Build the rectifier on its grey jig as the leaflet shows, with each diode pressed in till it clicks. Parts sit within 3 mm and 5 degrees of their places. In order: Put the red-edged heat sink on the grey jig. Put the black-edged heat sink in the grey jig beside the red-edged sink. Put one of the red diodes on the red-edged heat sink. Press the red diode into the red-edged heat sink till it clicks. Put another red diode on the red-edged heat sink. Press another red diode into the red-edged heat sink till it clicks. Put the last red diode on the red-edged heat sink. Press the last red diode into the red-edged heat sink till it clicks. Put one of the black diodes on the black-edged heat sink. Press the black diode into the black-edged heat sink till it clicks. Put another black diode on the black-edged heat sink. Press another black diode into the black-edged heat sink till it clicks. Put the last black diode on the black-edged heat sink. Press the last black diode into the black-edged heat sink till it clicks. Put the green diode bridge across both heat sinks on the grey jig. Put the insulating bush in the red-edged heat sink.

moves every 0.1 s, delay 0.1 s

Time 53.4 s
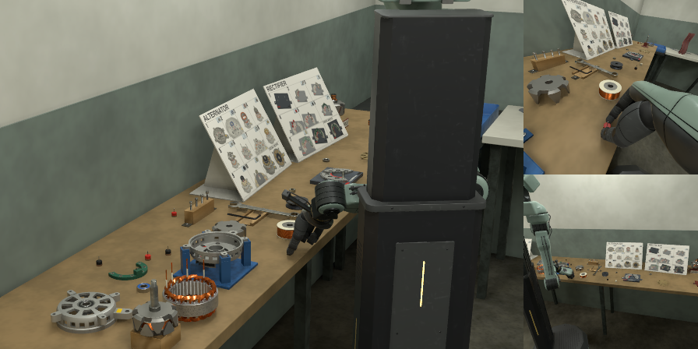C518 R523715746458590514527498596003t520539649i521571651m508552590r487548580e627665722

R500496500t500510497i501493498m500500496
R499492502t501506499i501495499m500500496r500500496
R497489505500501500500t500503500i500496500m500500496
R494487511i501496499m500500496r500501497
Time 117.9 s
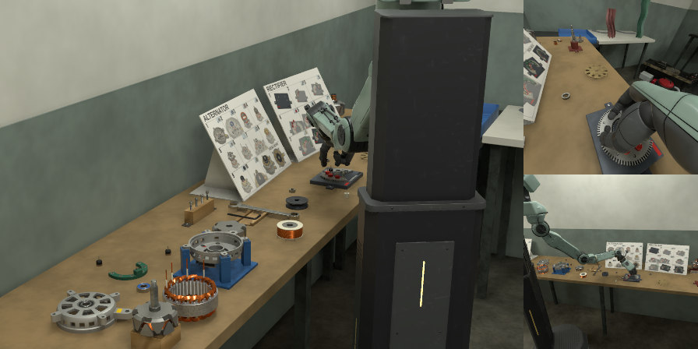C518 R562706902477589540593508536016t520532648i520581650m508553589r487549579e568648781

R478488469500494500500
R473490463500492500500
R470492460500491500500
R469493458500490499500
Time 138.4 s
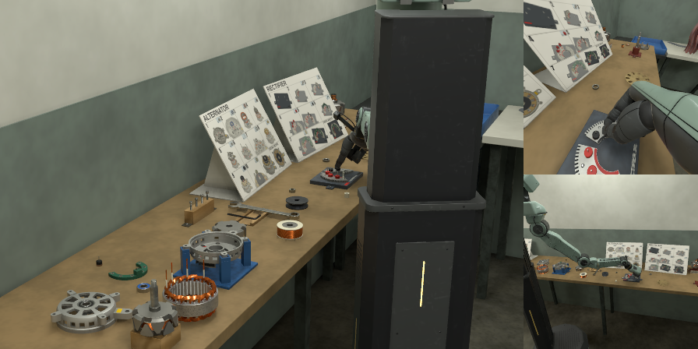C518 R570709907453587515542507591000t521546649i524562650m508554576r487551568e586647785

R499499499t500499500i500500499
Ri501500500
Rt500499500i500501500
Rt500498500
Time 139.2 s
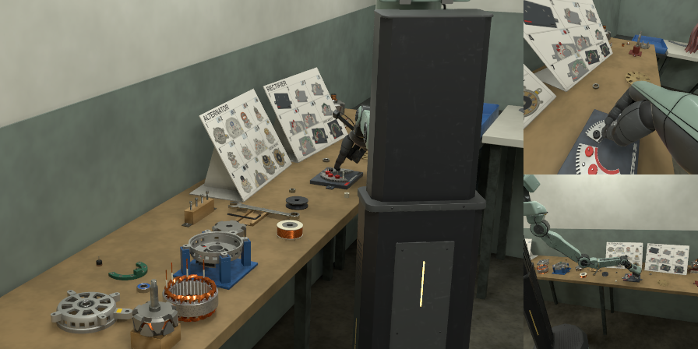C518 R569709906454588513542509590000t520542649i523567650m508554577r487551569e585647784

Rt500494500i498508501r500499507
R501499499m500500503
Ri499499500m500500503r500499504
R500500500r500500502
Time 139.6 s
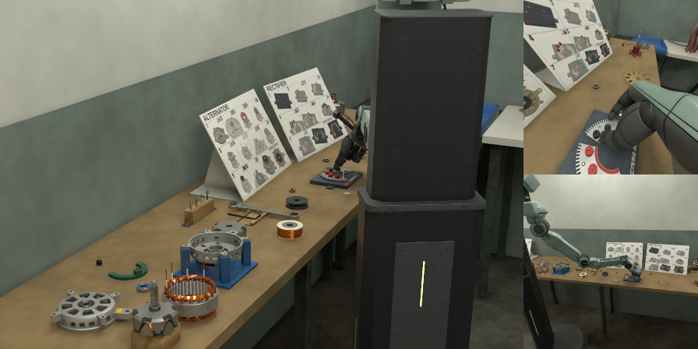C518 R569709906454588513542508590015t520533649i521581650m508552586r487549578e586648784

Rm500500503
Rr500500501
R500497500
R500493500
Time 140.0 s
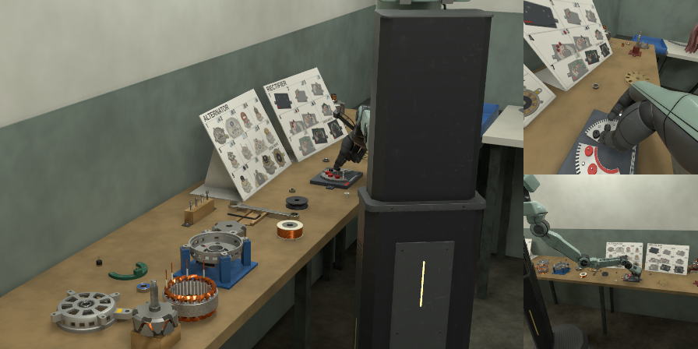C518 R569709906454588513542509590014t520533649i520580650m508552589r487549580e586648784

R496489496
R489486491
R480485485500499500500
R472488477500498500500
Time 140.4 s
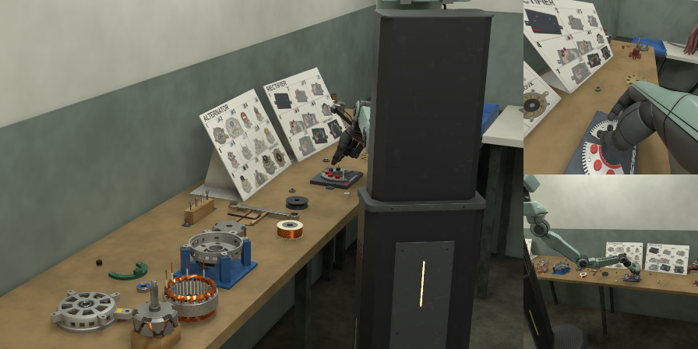C518 R566703903454588513542508590014t520533649i520580650m508552589r487549580e584650781

R465491471500498500500
R461493467500498500500
R459494465500497501500
R459495465500496501500
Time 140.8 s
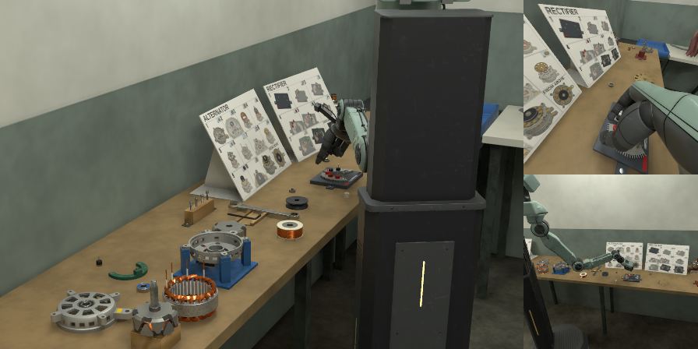C518 R551699890454588513539507592014t520533649i520580650m508552589r487549580e579658770

R460496465500496500500
R460496464500496500500
R459496463500496501500
R460497463500496501500
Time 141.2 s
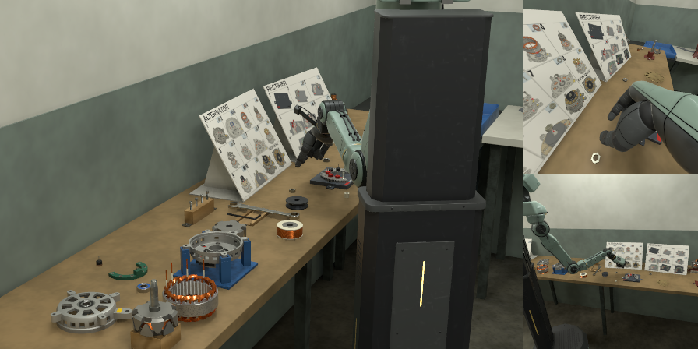C518 R535697877454588512535506593014t520533649i520580650m508552589r487549580e574665758

R460498463500496500500
R461498463500496500500
R462498463500496500500
R462499462500495501500
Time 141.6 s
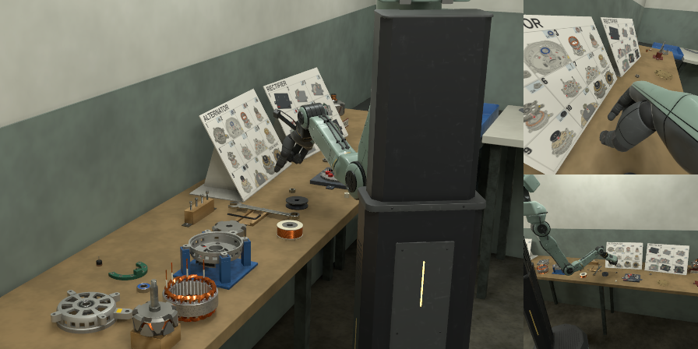C518 R518695860453588510531505595014t520533649i520580650m508552589r487549580e571668747

R462499462500495501500
R462499462500495500500
R462499462500495500500
R463500462500496501500
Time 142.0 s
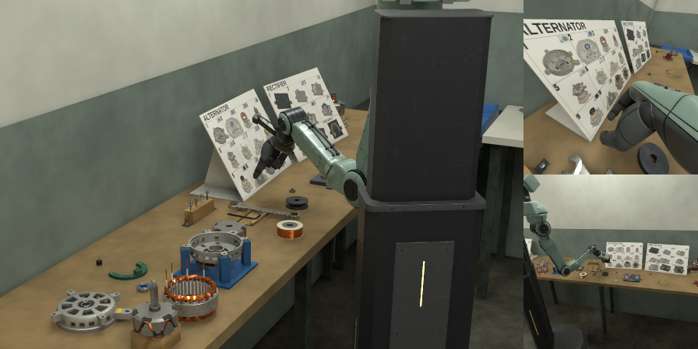C518 R501695843453588508524504597014t520533649i520580650m508552589r487549580e569671739

R463500461501496501500
R464500461501495500500
R464500461500495500500
R464501461500495501500
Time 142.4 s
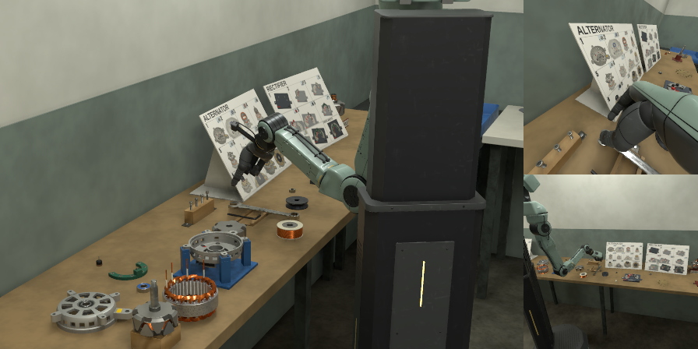C518 R484695825452588506518503598014t520533649i520580650m508552589r487549580e567672732

R464501460500495501500
R465501460500495500500
R465501460500495500500
R465502460500495501500
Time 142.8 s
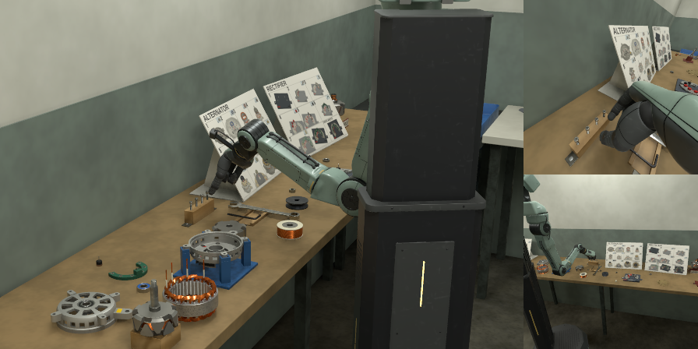C518 R468695808452587504511502599014t520533649i520580650m508552589r487549580e564672728

R465502460501496501500
R466502460501496500500
R466503459500495500500
R466503459500495501500
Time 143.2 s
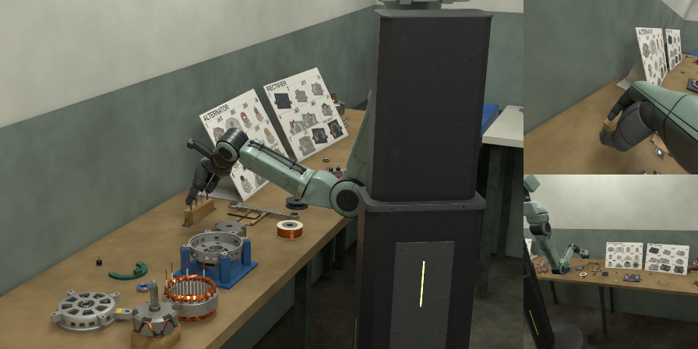C518 R452696790451587502505500600014t520533649i520580650m508552589r487549580e559671725

R467503459500496501500
R467503459500496500500
R468504458500496500500
R468504458500496501500
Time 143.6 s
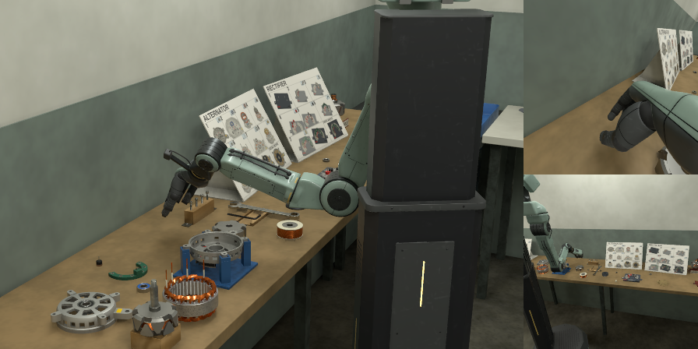C518 R435698769451587500498499600014t520533649i520580650m508552589r487549580e551669722

R468505458500496501500
R468506458500497500500
R468506457500497500500
R469506457500497500500
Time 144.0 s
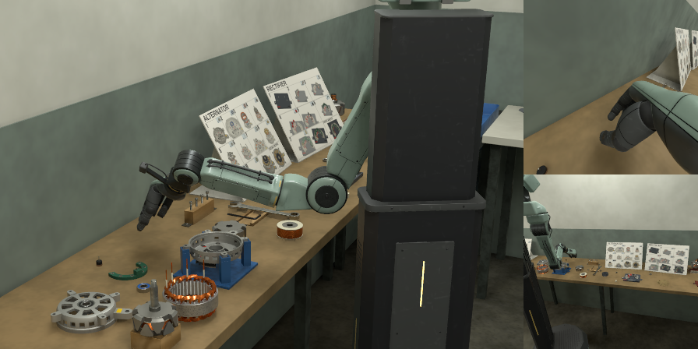C518 R421700750451587498494499600014t520533649i520580650m508552589r487549580e541665717

R472507459500497500500
R475508463500498501500
R479508469500498501500
R484507476
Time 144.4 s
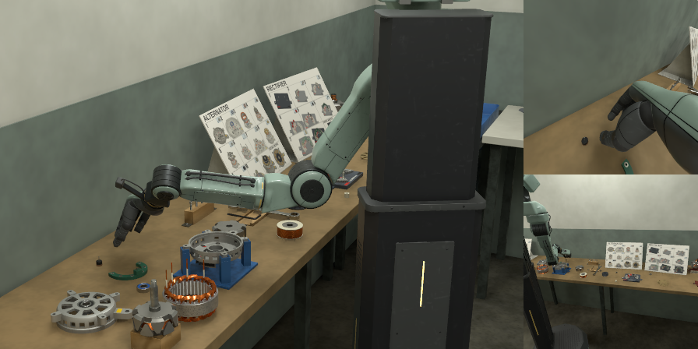C518 R410703734450587497490498600014t520533649i520580650m508552589r487549580e530659711

R489506482500499500500
R493506488
R496504494
R499503498
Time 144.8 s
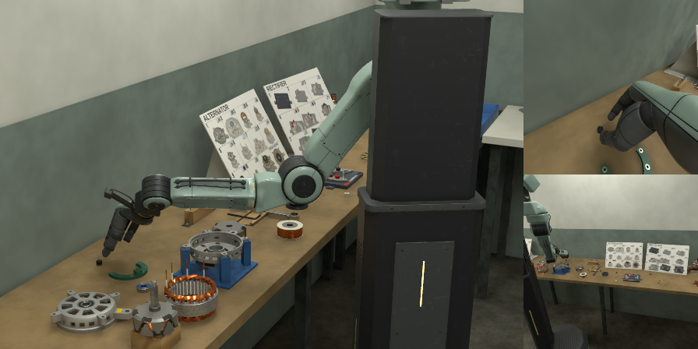C518 R404707725450587497489498599014t520533649i520580650m508552589r487549580e525655707

R500502499
hold
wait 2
R496502502
R492505503500499500500
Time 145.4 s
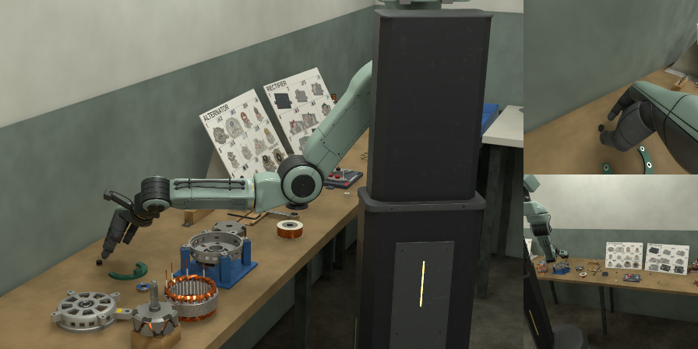C518 R403707724450587496489498599014t520533649i520580650m508552589r487549580e524655707

R490510503
R490514504
R493513503
R497510501
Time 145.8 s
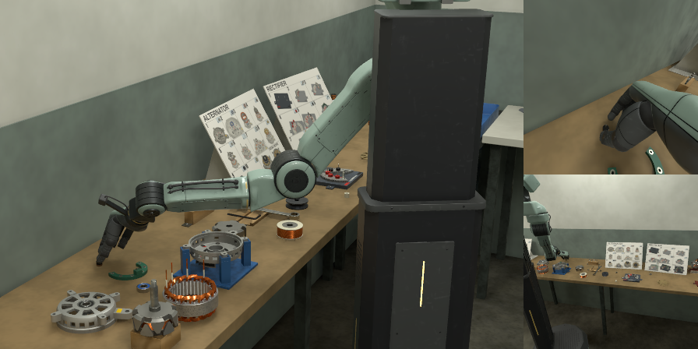C518 R399712726450587496488498599014t520533649i520580650m508552589r487549580e519651707

R500507500
R501504500
hold
hold
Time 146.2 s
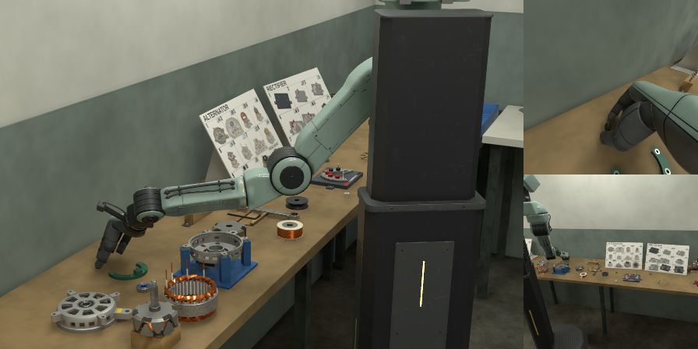C518 R398715726450587496488498599014t520533649i520580650m508552589r487549580e518650707

hold
Rt499504500i500498500
Rt499506500i500496500
R500500500
Rt500505500i501496500
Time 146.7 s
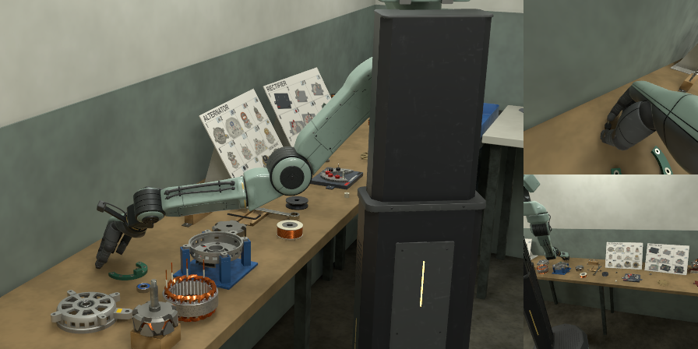C518 R398715726450587496488498599009t519537649i521577650m508552589r487549580e518650707

Rt500505500i500496500
Rt500505500i500496500
Rt500505499i500496500
Rt500502499i500499500
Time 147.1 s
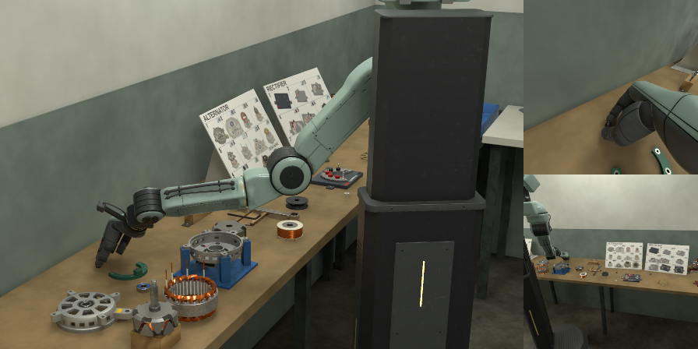C518 R398715726450587496488498599003t520541649i521574650m508552590r487549580e518650707

Rt500505498i501496498m500500499r500500499
Rt500506498i501494498m500499496r500500496
R500498500t500504499i500496499
R500494500t500503499m500500496r500500496
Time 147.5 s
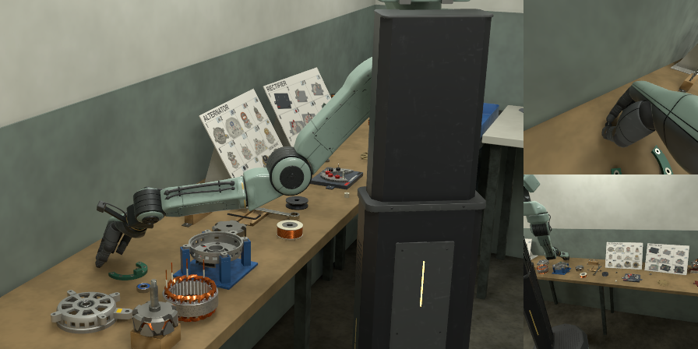C518 R398715726450587496488498599001t519542648i521573650m508552587r487549577e518650707

R502491501t501503499m500500497r500500497
R505489504m500501497r500501497
R510488510500501500500
R516488517500502500500
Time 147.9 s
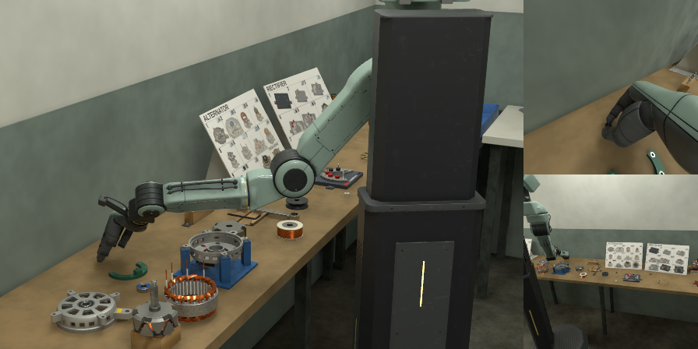C518 R400711727450587496488498599002t520542648i521573650m508552583r487549573e520652708

R522487523500503500500
R528487528500504500500
R532486532500505500500t501505499i501496499m500500498r500500499
R535487536500505500500i501495499m500500497r500501498
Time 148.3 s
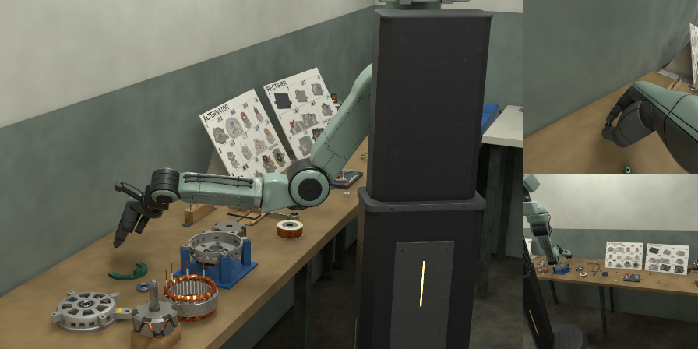C518 R411705738450587498493498600002t520542648i521573650m508553583r487550573e529659712

R536488537500506500500t501506498i501494498m500500497r500501497
R537489538500507500500t501507498i501493498m500500497
R537489538500507500500m500501497r500501497
R537490538501507500500m500501497
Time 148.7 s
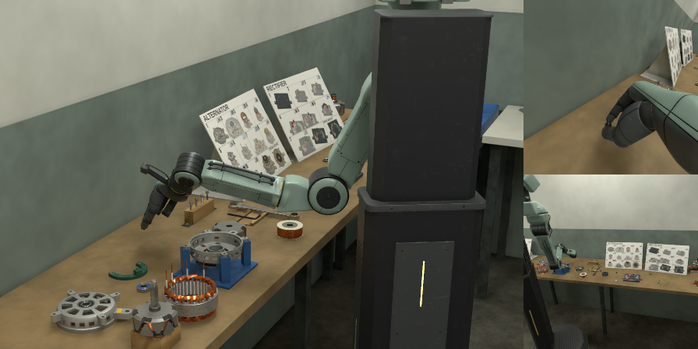C518 R427700755450587502502498600001t520542648i521573650m508553579r487551570e542666717

R538491538501507499500
R538492538500508499500
R537493539500508500500
R537494539501508500500
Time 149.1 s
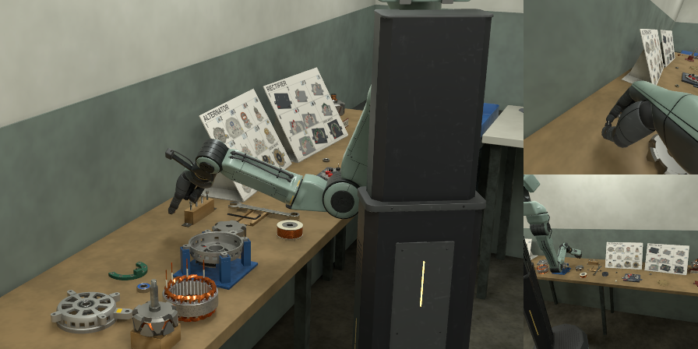C518 R444696772451587508513499599002t520542648i521573650m508554577r487551568e553670720

R538494538501509499500
R538494538500509500500
R537495538500509500500
R538496538501509499500
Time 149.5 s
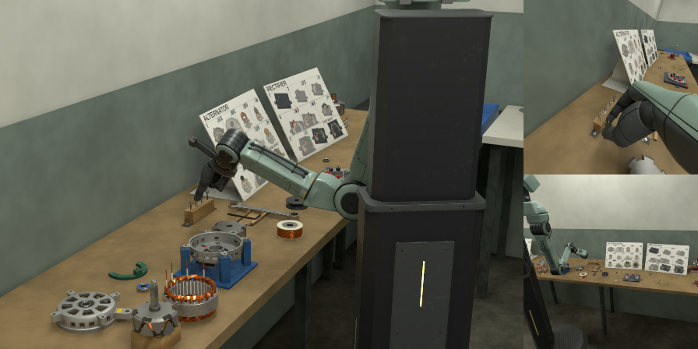C518 R461693789452587514525499597002t520542648i521573650m508554577r487551568e561672723

R537496538501509499500
R537497538501510500500
R538497538501510500500
R538498538500509500500
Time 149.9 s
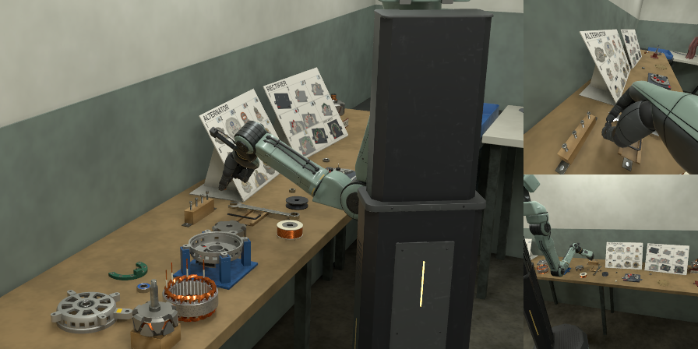C518 R478691806454587521538498592002t520542648i521573650m508554577r487551568e566673725

R537498538500509499500
R537499538501510499500
R537499538501510500500
R537500538501509500500
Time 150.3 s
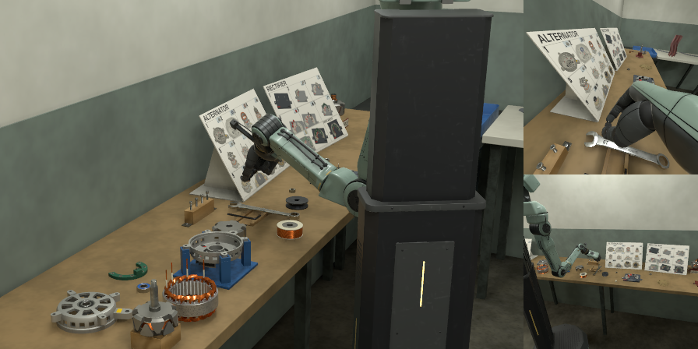C518 R495691824458587526551498586002t520542648i521573650m508554577r487551568e568673727

R537500538501509499500
R537501539501509499500
R537502539500509500500
R537502538500509500500
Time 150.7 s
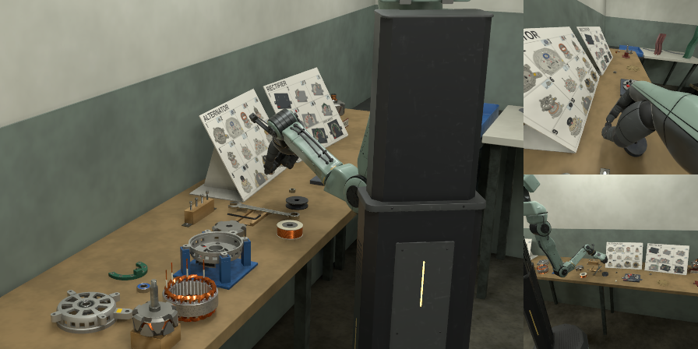C518 R512691841462587532561498579002t520542648i521573650m508554577r487551568e569672732

R537502538501509499500
R537504538501509499500
R537504538501509500500
R537505538501508500500
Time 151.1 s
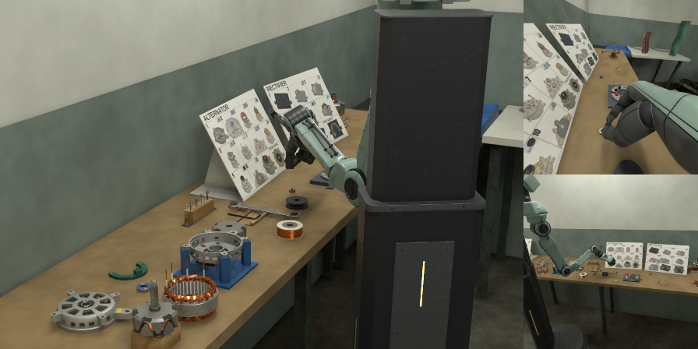C518 R529693858466587536571498570002t520542648i521573650m508554577r487551568e569670740

R537505539501508499500
R537506538500508499500
R537507538500507500500t502506499m500500499r500500499
R536508538501507500500
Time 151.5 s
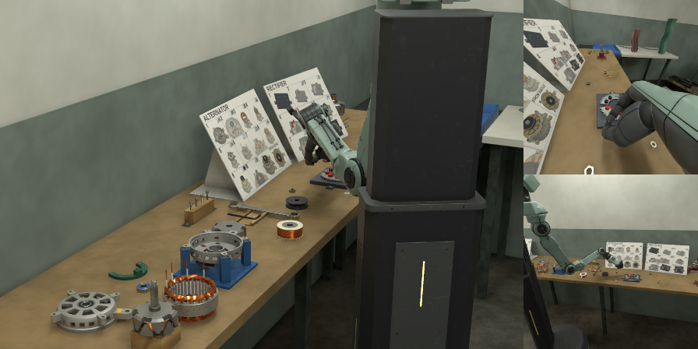C518 R546695875471587540579499562002t520542648i521573650m508554577r487551568e570667750

R536509538501506499500
R536510538501506499500
R534511536501506500500
R531512532500505500500
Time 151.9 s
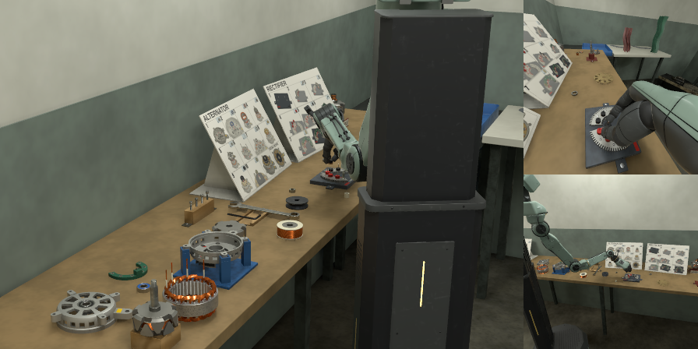C518 R563700892474587543584498554002t521542649i521573650m508554576r487551567e572662763

R525511527500503499500
R519510521501502499500
R513510514501502500500
R507509508
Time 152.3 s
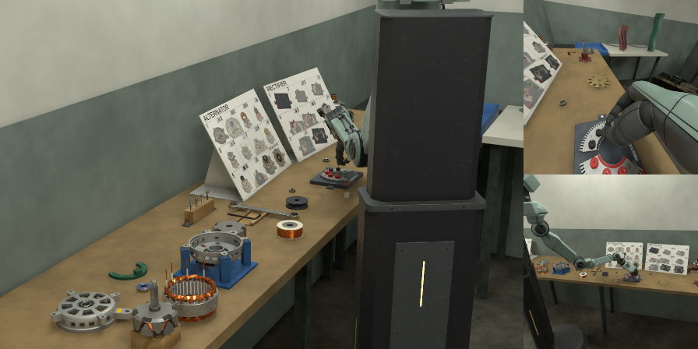C518 R573704902476587543586498551002t521542649i521573650m508554576r487551567e575655774

R503507504
R500503502t500505498i500494498
R499502500500501499500t500503499i500497499m500500502r500500502
Rm500499503r500499503
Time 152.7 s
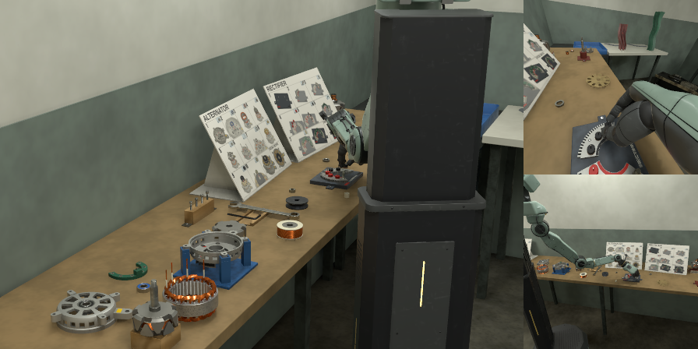C518 R575708905477587544587498550002t520542649i521572650m508554576r487551567e576654776

Rm500499504r500499504
Rm500499504r500499503
hold
R501501498
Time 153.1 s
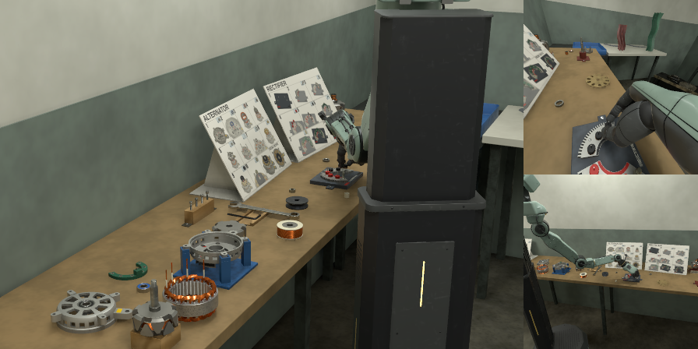C518 R575708905478587544587497549002t520542649i521573650m508552580r487550571e575653776

R503504496500500501500
R503505495m500500501r500499501
R501503498
R500502500
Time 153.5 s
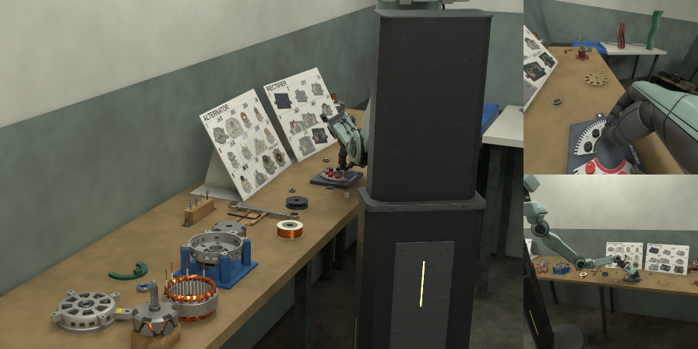C518 R576709903477587544587498549002t520542649i521573650m508552581r487550572e576655775

R500503500
R500502500
R500501500
hold
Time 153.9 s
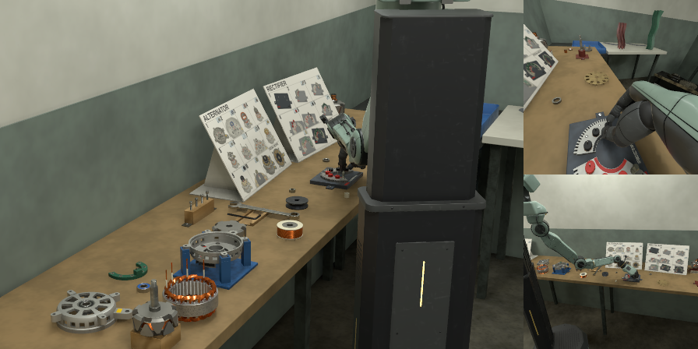C518 R575710903477587544587498549002t520542649i521573650m508552582r487549572e576655775

hold
Rt500502499i501498499
Rt500501500i500499500
R500500500t500499500i500501500
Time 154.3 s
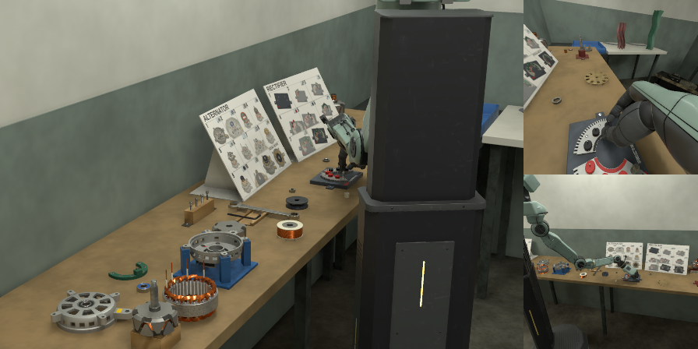C518 R575710903477587544587498549002t520542648i521573650m508552582r487549572e576655775

hold
Rt500499500i500501500
Rt500499500
Rt500497500i499503500
